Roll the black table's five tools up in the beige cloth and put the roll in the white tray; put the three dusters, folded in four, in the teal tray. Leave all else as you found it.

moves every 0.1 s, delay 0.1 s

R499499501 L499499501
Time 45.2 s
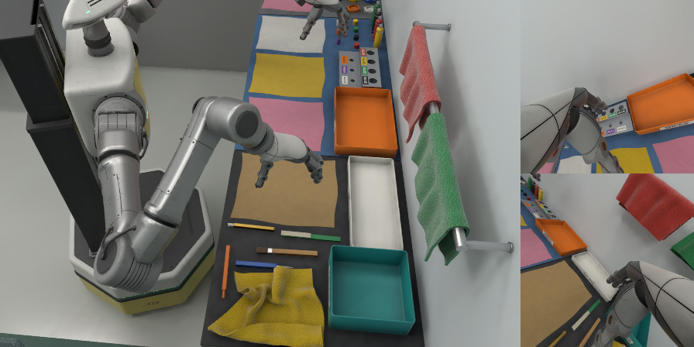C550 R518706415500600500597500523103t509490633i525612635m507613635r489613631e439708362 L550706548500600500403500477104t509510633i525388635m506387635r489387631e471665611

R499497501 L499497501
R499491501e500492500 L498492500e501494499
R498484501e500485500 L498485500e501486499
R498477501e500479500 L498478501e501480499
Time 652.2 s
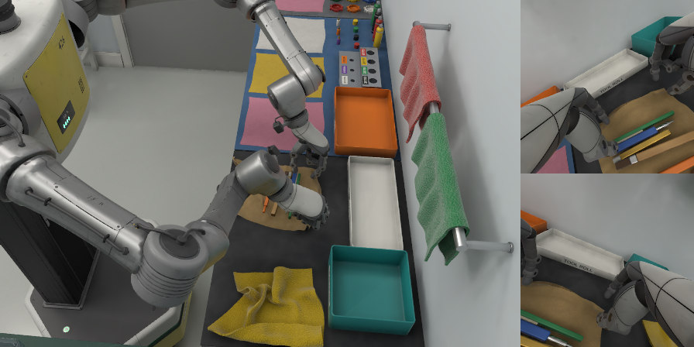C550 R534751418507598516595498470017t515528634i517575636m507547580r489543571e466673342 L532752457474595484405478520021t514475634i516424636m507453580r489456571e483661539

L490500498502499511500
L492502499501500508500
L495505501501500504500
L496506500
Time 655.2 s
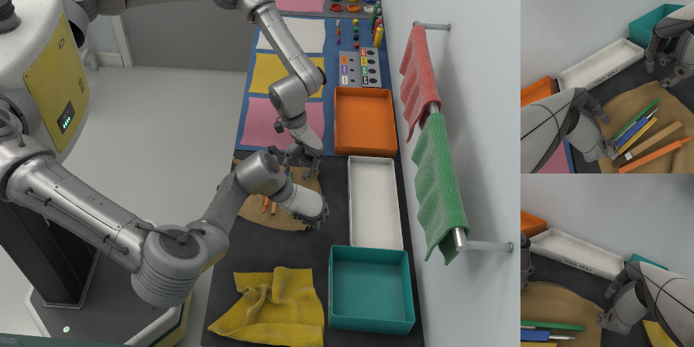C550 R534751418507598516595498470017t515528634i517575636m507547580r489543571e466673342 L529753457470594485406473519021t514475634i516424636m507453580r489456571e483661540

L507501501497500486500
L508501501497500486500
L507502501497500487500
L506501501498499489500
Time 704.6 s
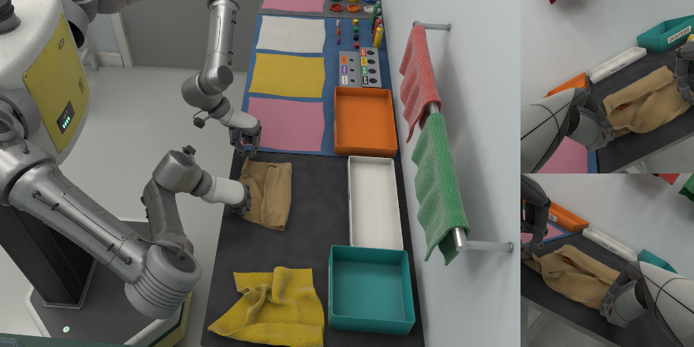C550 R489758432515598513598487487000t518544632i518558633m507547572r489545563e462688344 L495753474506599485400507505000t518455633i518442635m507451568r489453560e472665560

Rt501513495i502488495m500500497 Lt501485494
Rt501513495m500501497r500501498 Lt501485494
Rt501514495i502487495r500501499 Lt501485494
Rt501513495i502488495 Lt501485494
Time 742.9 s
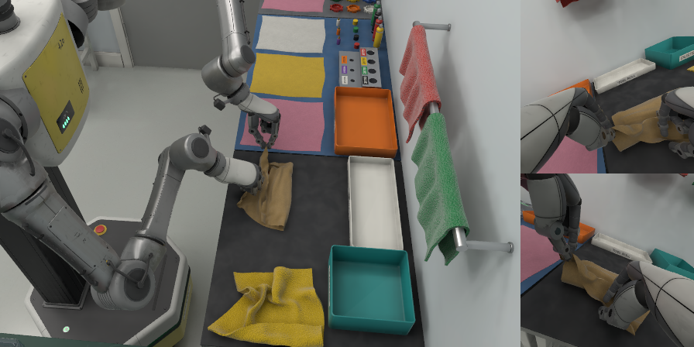C550 R497758450513596524598492481001t517539633i517564634m507547572r489545564e431734364 L507744475505597475400507505000t518455633i518442635m507451568r489453560e469656565

R502500499501500501500t500502500 Lt501485494
R502500499501500501500 Lt501485494
R502500499500500501500t500502500i500498500 Lt501485494
R502500499500500501500t500502500 Lt501485494
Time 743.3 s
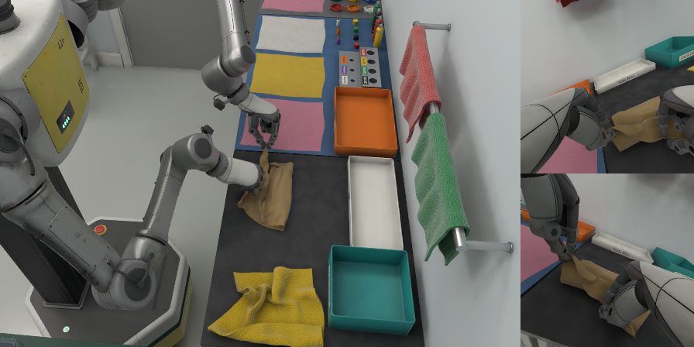C550 R497758450511596524598494481000t517540633i517563634m507547572r489545564e432733364 L507744475505597475400507505000t518455633i518442635m507451568r489453560e469656565

Rt500502499 Lt501485494
Rt500503499i500498499 Lt501485494
R499499500500500500500t500502499 Lt501485494
R499499500 Lt501485494
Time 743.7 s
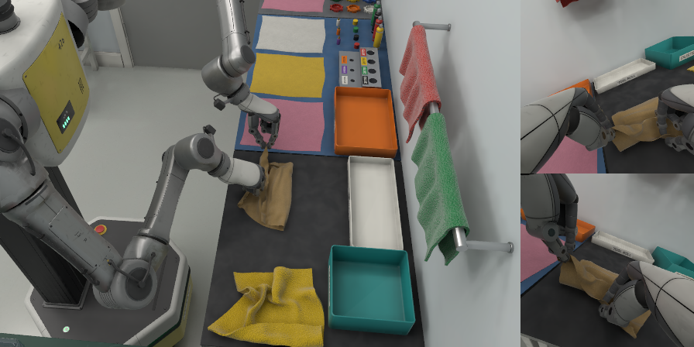C550 R498759450510596524598495481000t517543633i518561634m507547572r489545564e432733364 L507744475505597475400507505000t518455633i518442635m507451568r489453560e469656565

Rt499500500 Lt501485494
Rt499499501i500501501r500500501 Lt501485494
Rt499500501i500500501m500500501 Lt501485494
Rt500503499i501497499m500501500 Lt501485494
Rt500504499i501495499m500501498r500501498 Lt501485494
Rt500504499 Lt501485494
Rt500504499m500500497r500501497 Lt501485494
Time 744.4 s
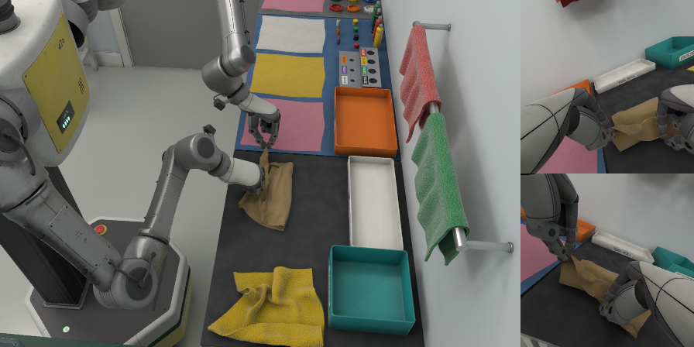C550 R498759450510596524598495481000t518544633i518559634m507548571r489545563e432733364 L507744475505597475400507505000t518455633i518442635m507451568r489453560e469656565

Rt500504499i500496499m500500498 Lt501485494
Rt500505499 Lt501485494
Rt500505498i500495498r500501499 Lt501485494
R499499499t500506498m500501499 Lt501485494
R499498499t500506498i501494498 Lt501485494
R499497499t500506498 Lt501485494
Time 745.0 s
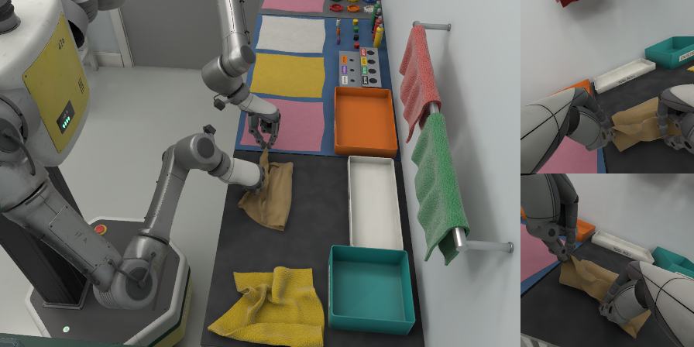C550 R498758450510596524598495481000t517544633i518559634m507549568r489547561e432733364 L507744475505597475400507505000t518455633i518442635m507451568r489453560e469656565

R499495498t500506498 Lt501485494
R499494498t500506498 Lt501485494
R499494498t500506498i501495498 Lt501485494
R499493498t500506498 Lt501485494
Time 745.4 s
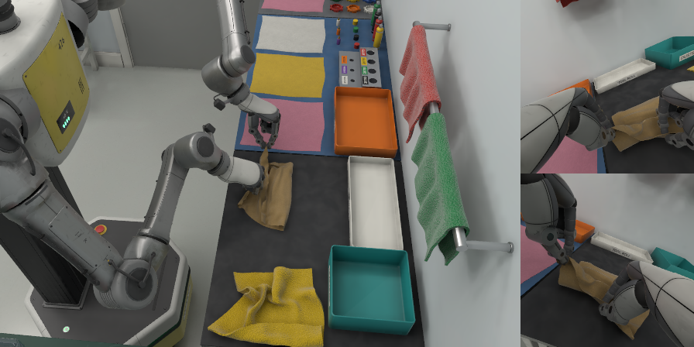C550 R498756449510596524598495481000t517544633i518559634m507549568r489547561e432733364 L507744475505597475400507505000t518455633i518442635m507451568r489453560e469656565

R499493498t500506498 Lt501485494
R499493497500499500500t500506498 Lt501485494
R500492496t500506498 Lt501485494
R501491495499499499500t500506498e506494494 L499498499t501485494
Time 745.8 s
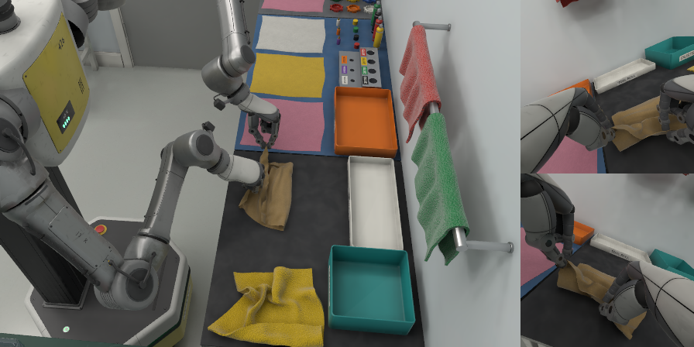C550 R498754448510596524598495482000t518544633i518559634m507549568r489547561e433732363 L507744475505597475400507505000t518455633i518442635m507451568r489453560e469656565

R501491495499498499500t500506498 Lt501485494
R501491495t500506498 L498498498t501485494
R501491495500498500500t500506498 Lt501485494
R500491495499498500500t500506498 Lt501485494
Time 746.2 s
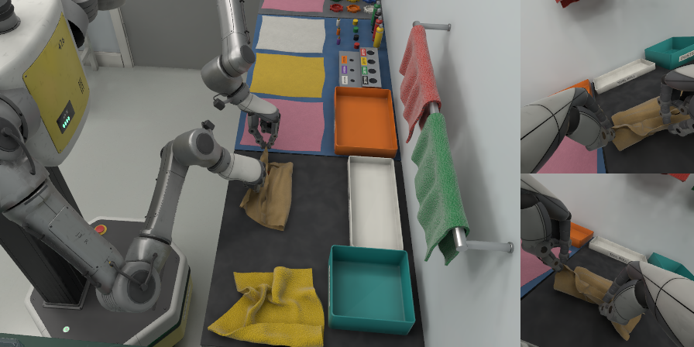C550 R499751447510597524598494484000t518544633i518559634m507549568r489547561e435730361 L507744475505597475400507505000t518455633i518442635m507451568r489453560e469656565

R501492495t500506498 Lt501485494
R502492495500499499500t500506498 L499498499t501485494
R502491495t500506498 Lt501485494
R502491494t500506498 L498498499t501485494
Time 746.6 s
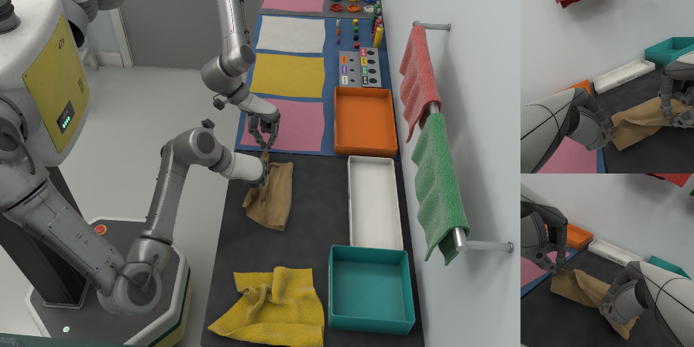C550 R500747445510597523599493486000t518544633i518559634m507549568r489547561e436729359 L507744474505597475400507505000t518455633i518442635m507451568r489453560e470656565

R503491494t500506498 Lt501485494
R503491495t500506498 Lt501485494
R503491495t500506498 L499499499t501485494
R502492495t500506498 L498499499t501485494
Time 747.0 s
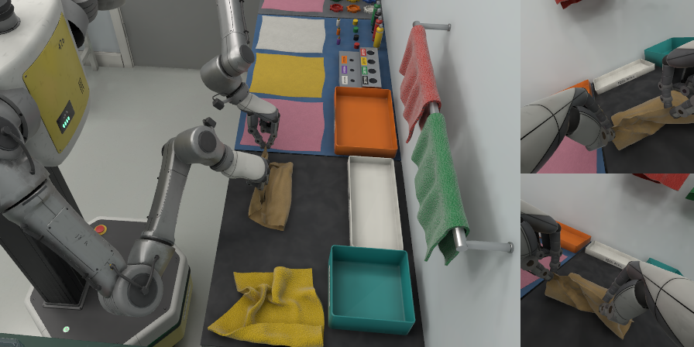C550 R501744442510597523599493486000t518544633i518559634m507549568r489547561e437727358 L507744474505597475400507505000t518455633i518442635m507451568r489453560e469656565

R502493495t500506498 L498498499t501485494
R501495497t500506498 Lt501485494
R501496498t500506498 Lt501485494
Rt500506498 Lt501485494
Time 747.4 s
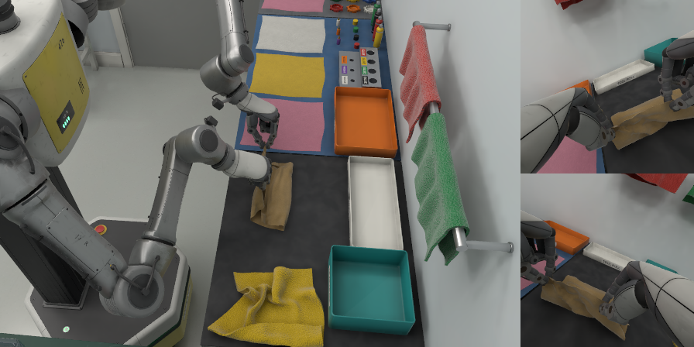C550 R502741441510597523599493486000t518544633i518559634m507549568r489547561e438726357 L506743474505597475400507505000t518455633i518442635m507451568r489453560e469656565

Rt500506498 Lt501485494
Rt500506498 Lt501485494
Rt500506498 Lt501485494
Rt500506498 Lt501485494
Rt500506498 Lt501485494
Rt500506498 Lt501485494
Rt500506498 Lt501485494
Rt500506498 Lt501485494
Rt500506498 Lt501485494
Rt500506498 Lt501485494
Rt500506498 Lt501485494
Rt500506498 Lt501485494
Rt500506498 Lt501485494
Rt500506498 Lt501485494
Rt500506498 Lt501485494
Rt500506498 Lt501485494
Rt500506498 Lt501485494
Rt500506498 Lt501485494
Rt500506498 Lt501485494
Rt500506498 Lt501485494
Rt500506498 Lt501485494
Rt500506498 Lt501485494
Rt500506498 Lt501485494
Rt500506498 Lt501485494
Rt500506498 Lt501485494
Rt500506498 Lt501485494
Rt500506498 Lt501485494
Rt500506498 Lt501485494
Rt500506498 Lt501485494
Rt500506498 Lt501485494
Rt500506498 Lt501485494
Rt500506498 Lt501485494
Rt500506498 Lt501485494
Rt500506498 Lt501485494
Rt500506498 Lt501485494
Rt500506498 Lt501485494
Rt500506498 Lt501485494
Rt500506498 Lt501485494
Rt500506498 Lt501485494
Rt500506498 Lt501485494
Rt500506498 Lt501485494
Rt500506498 Lt501485494
Rt500506498 Lt501485494
Rt500506498 Lt501485494
Rt500506498 Lt501485494
Rt500506498 Lt501485494
Rt500506498 Lt501485494
Rt500506498 Lt501485494
Rt500506498 Lt501485494
Rt500506498 Lt501485494
Rt500506498 Lt501485494
Rt500506498 Lt501485494
R500499499t500506498 L500499499t501485494
R502499498t500506498e504496497 L502499498t501485494
R504499497t500506498 L504499497t501485494
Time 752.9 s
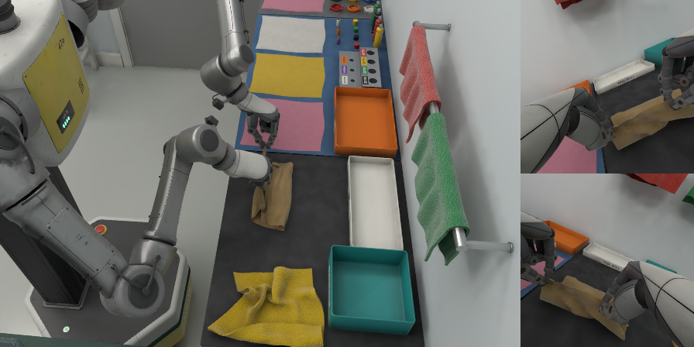C550 R503741441510597523599493486000t518544633i518559634m507549568r489547561e439726356 L507743474505597475400507505000t518455633i518442635m507451568r489453560e470656565

R506499496t500506498 L504499496t501485494
R507498496t500506498 L505499496t501485494
R507498496t500506498 L505500496t501485494
R507499496t500506498 L505500496t501485494
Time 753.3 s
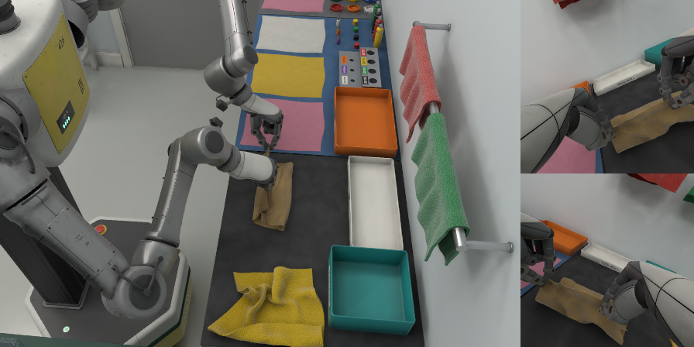C550 R506741439510597523599493486000t518544633i518559634m507549568r489547561e440724355 L510743473505597475400507505000t518455633i518442635m507451568r489453560e471656563

R506499496t500506498 L505500497t501485494
R506499496t500506498 L506499497t501485494
R507501496t500506498 L505500497t501485494
R507502497t500506498 L505501497t501485494
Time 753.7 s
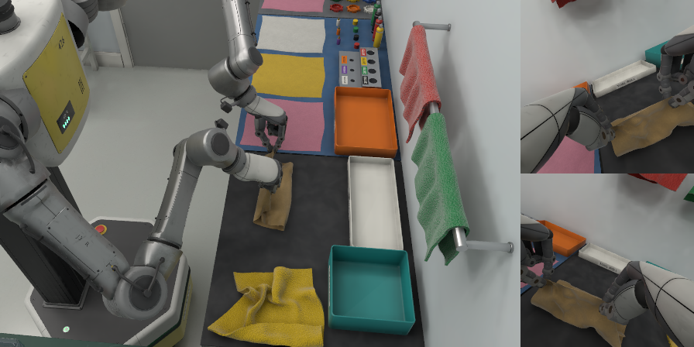C550 R509741438510597523599493486000t518544633i518559634m507549568r489547561e440724355 L512744471505597475400507505000t518455633i518442635m507451568r489453560e472656562

R506502497t500506498 L505502497t501485494
R506503497t500506498 L505502498t501485494
R506503497t500506498 L504502497t501485494
R507503497t500506498 L504502497t501485494
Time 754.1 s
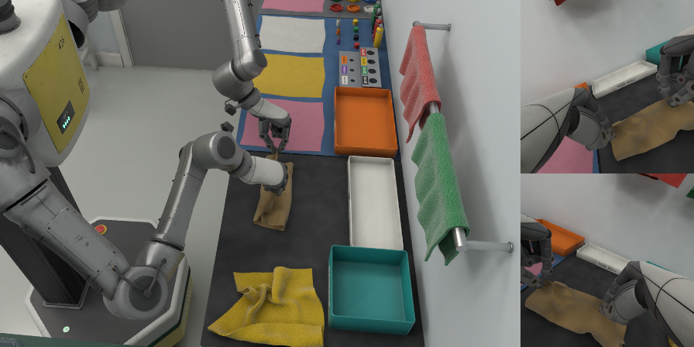C550 R512743437510597523599493486000t518544633i518559634m507549568r489547561e441723354 L515745470505597475400507505000t518455633i518442635m507451568r489453560e473657560

R507503497t500506498 L505502498t501485494
R506503497t500506498 L505502498t501485494
R506503497t500506498 L504502498t501485494
R506504497t500506498 L504502498t501485494
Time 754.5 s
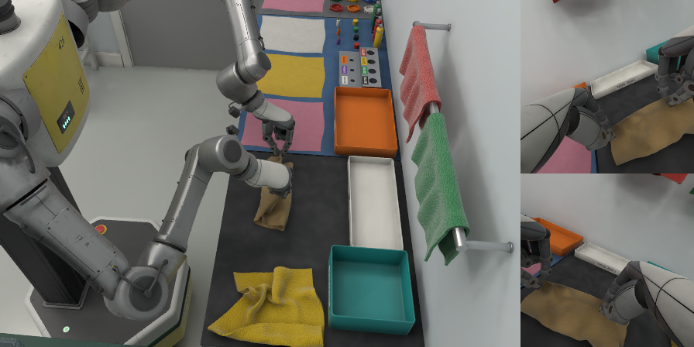C550 R516745436510597523599493486000t518544633i518559634m507549568r489547561e441723354 L517746470505597476400506505000t518455633i518442635m507451568r489453560e474658559

R505504498t500506498 L504503498t501485494
R505504498t500506498 L503503498t501485494
R505504498t500506498e503497499 L503503498t501485494
R504504498t500506498 L503503499t501485494
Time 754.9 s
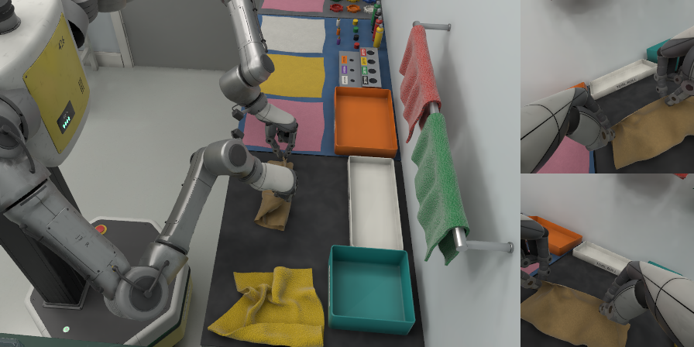C550 R518747435510597523599493486000t518544633i518559634m507549568r489547561e441723354 L519748469505597475400507505000t518455633i518442635m507451568r489453560e474659558

R503504499t500506498 L503504499t501485494
R504505499t500506498 L503503499t501485494
R504505499t500506498 L502503499t501485494
R503503499t500506498 L502502499t501485494e503501494
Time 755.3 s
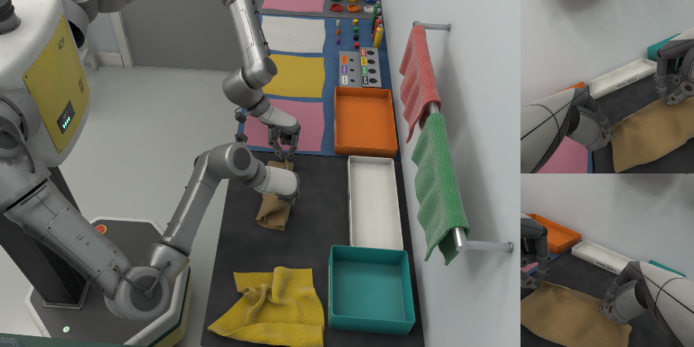C550 R520749435510597523599493486000t518544633i518559634m507549568r489547561e441722354 L521750469505597476400507505000t518455633i518442635m507451568r489453560e475660557

R501502499t500506498 L501501499t501485494e503499495
R501501499t500506498 L500500499t501485494
Rt500506498 Lt501485494
Rt500506498 Lt501485494
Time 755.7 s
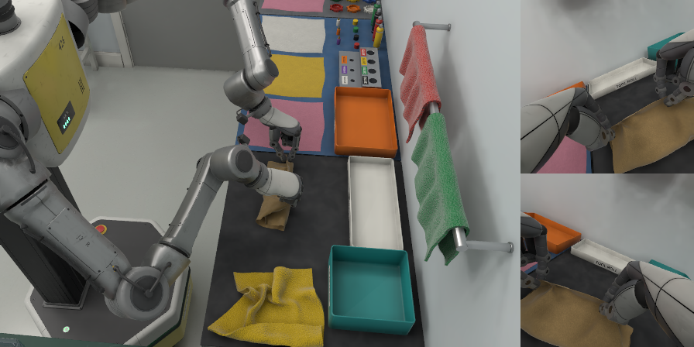C550 R521750435510597523599493486000t518544633i518559634m507549568r489547561e441722354 L521750468505597475400507505000t518455633i518442635m507451568r489453560e475660556

Rt500506498 Lt501485494
Rt500506498 Lt501485494
Rt500506498 Lt501485494
Rt500506498 Lt501485494
R499499499500500501500t500506498 L500499499t501485494
R500499499500500502500t500506498 L501500499500500501500t501485494
R502500498500500504500t500506498 L502501499501500504500t501485494
R504501498500500506500t500506498 L504501498501500507500t501485494
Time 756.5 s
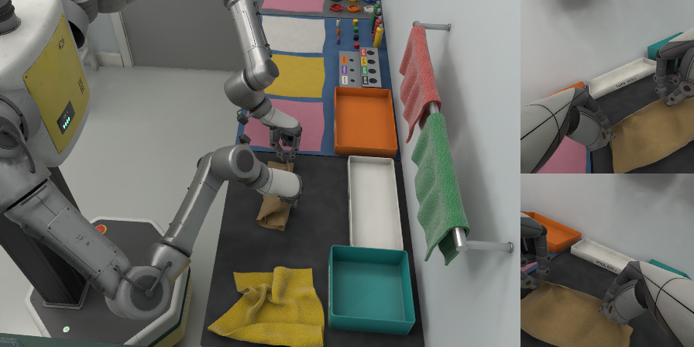C550 R521750434508597523599495486000t518544633i518559634m507549568r489547561e442722354 L522751468504597476400505505000t518455633i518442635m507451568r489453560e476659555

R506502497500500508500t500506498 L506500497501500508500t501485494
R506502497501500509500t500506498 L506501497501500509500t501485494
R506502497501500509500t500507498i501493498 L506502497501501509500t501485494
R506502497500500509500t500509497i501491497 L506502497501500509500t501484494
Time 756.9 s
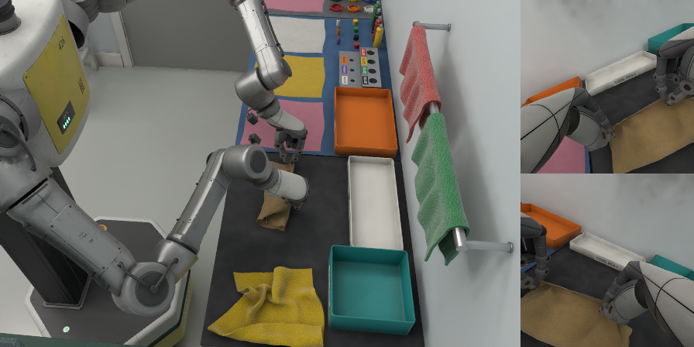C550 R523752433497597524599507486000t518544633i518559634m507549568r489547561e446719356 L524752467492597477400493505000t518455633i518442635m507451568r489453560e479656551

R505503497500500509500t500506498i501494498 L506502498501500509500t501484494
R504503498501500509500t500508497i501492497 L506502498501500509500t501484494
R503504499501500510500t500506498i501494498e511490505 L505503498501500509500t501485493
R503504499500499510500t500506498 L505503498501500509500t501485493
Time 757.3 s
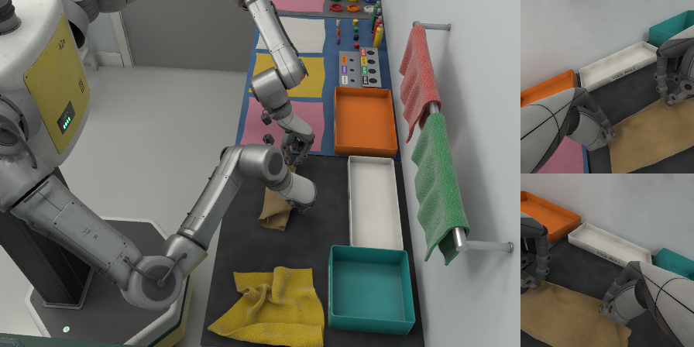C550 R525754433483595525597521486000t517544633i518559634m507549568r489547561e451716358 L526753466479595479402479505000t518454633i518441635m507451568r489453560e481655546

R504504498500499508500t500508497i501493497 L504504499501501509500t501485494
R503504498501500507500t500507498i501494498 L504504499501501508500t501484494
R502503499500500505500t500506498 L502502499501500505500t501484494
R500501499500500503500t500506498 L500500499500500503500t501485494
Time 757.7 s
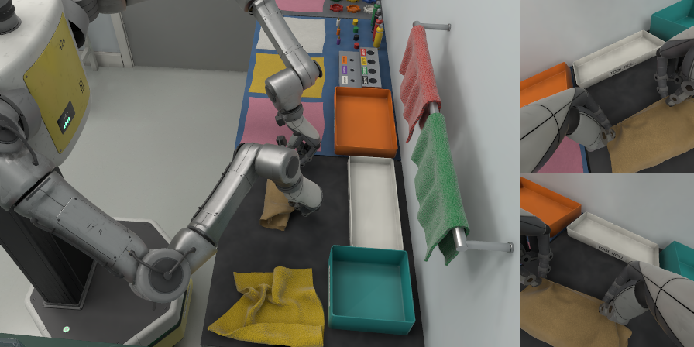C550 R526755432472593525594532487000t517544633i518559634m507549568r489547561e453713359 L528755466468593481405468506000t518455633i518442635m507451568r489453560e482657544

Rt500506498 L499500500t501485494
Rt500507498 Lt501485494
Rt500507498 Lt501485494
Rt500507498 Lt501485494
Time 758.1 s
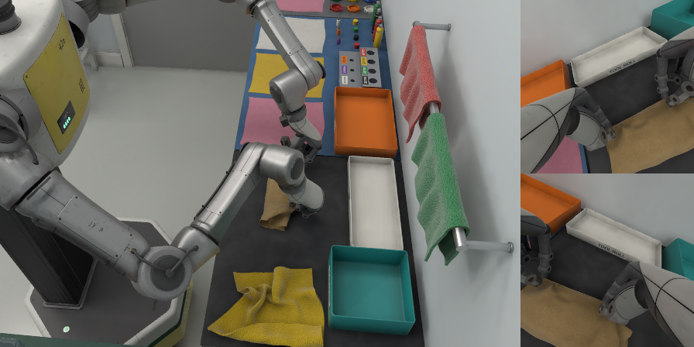C550 R527756432470592525593534487000t517544634i518559634m507549568r489547561e454713360 L528755466465592481406466506000t518454633i518442635m507451568r489453560e482659543

Rt500507498 Lt501485494
Rt500507498 Lt501485494
R499499500t500507498 Lt501485494
Rt500507498 Lt501484494
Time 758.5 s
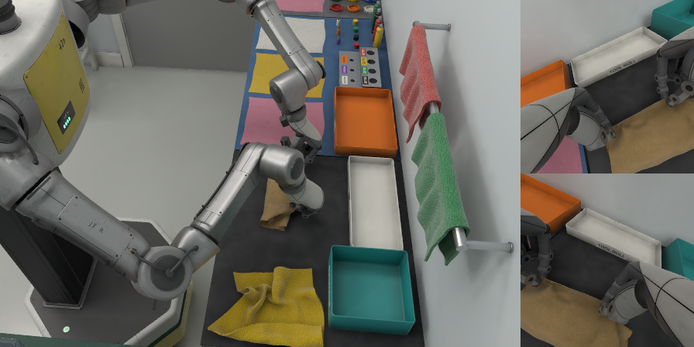C550 R527756432470592525593534487000t517544634i518559635m507549568r489547561e454713360 L528755466465592481406466506000t518455633i518442635m507451568r489453560e482659543

Rt500507498 Lt501485494
Rt500507498 Lt501485494
Rt500507498 Lt501485493
Rt500507498i501493498 Lt501485493
